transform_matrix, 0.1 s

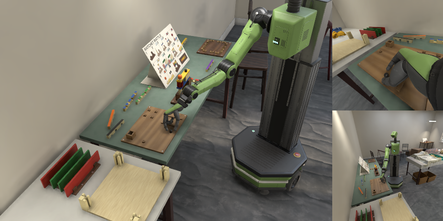R 765 -199 24, 47 44 -77, 69 -72 0, 16, tips 15 26 124, 15 68 126, 7 44 74, -10 40 65. Base. Camera 1617 758 1131, -52 -60 -61, -73 68 -5
matrix: 0.555 0.690 0.465 0.765 0.530 -0.724 0.441 -0.199 0.641 0.002 -0.768 0.024; gripper: 0.016; thumb: 0.015 0.026 0.124; index: 0.015 0.068 0.126; middle: 0.007 0.044 0.074; ring: -0.010 0.040 0.065
base: 0.000 0.000 0.000

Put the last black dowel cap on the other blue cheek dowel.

matrix: 0.556 0.688 0.466 0.766 0.530 -0.725 0.439 -0.198 0.641 0.003 -0.768 0.016; gripper: 0.015; middle: 0.007 0.044 0.075; ring: -0.010 0.040 0.066
